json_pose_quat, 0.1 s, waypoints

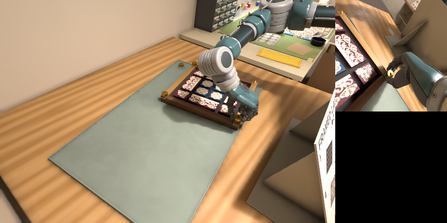R 414 -9 61, -4 1 -100, -97 -23 3, 16, tips 14 29 124, 24 59 125, 6 61 125, -10 43 56, -22 42 51. Base. Camera 477 551 522, 23 -71 -66, -94 -34 3
{"arm": {"position": [0.414, -0.009, 0.061], "rotation": [0.006, 0.785, -0.619, -0.019], "gripper": 0.016, "thumb": [0.014, 0.029, 0.124], "index": [0.024, 0.059, 0.125], "middle": [0.006, 0.061, 0.125], "ring": [-0.010, 0.043, 0.056], "little": [-0.022, 0.042, 0.051]}, "base": [0.000, 0.000, 0.000]}

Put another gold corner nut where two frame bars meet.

{"arm": {"gripper": 0.001, "thumb": [0.015, 0.046, 0.119], "index": [0.022, 0.054, 0.123], "middle": [0.005, 0.052, 0.121], "ring": [-0.011, 0.043, 0.056], "little": [-0.021, 0.041, 0.052]}, "base": [0.000, 0.001, 0.000]}
